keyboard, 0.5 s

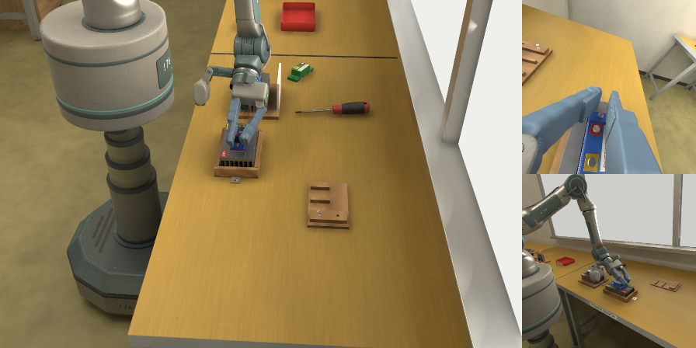R -71 798 1145, -17 54 -82, -98 -4 18, 14. Base. Camera 1666, -1 62 79, 100 1 0

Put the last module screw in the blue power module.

> a1 r21
